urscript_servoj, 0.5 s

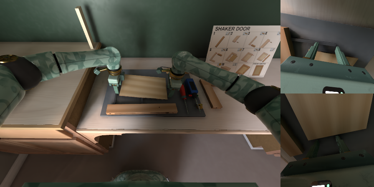R joints 76 30 -72 82 103 -109 -3, 564 -173 788, 0 2 -100, 100 -7 0, 55. L joints 95 21 -100 73 113 -92 -14, 585 130 797, 1 4 -100, 100 -8 1, 56. Torso joints 244. Base. Head 0 53. Camera 180 0 1270, 60 0 -80, 0 -100 0
servoj([1.3241, 0.5285, -1.2624, 1.4354, 1.7995, -1.8979, -0.0524]) # right
rq_move(127) # right
servoj([1.6497, 0.3701, -1.7462, 1.2786, 1.9654, -1.6084, -0.2375]) # left
rq_move(125) # left
set_torso([0.244])
set_base([0.000, 0.000, 0.0000])
set_head([0.0001, 0.9218])

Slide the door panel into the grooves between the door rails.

servoj([1.3168, 0.5234, -1.2601, 1.4208, 1.7900, -1.8878, -0.0674]) # right
rq_move(126) # right
servoj([1.6233, 0.3580, -1.7453, 1.2477, 1.9424, -1.5883, -0.2597]) # left
set_base([0.000, 0.000, -0.0002])
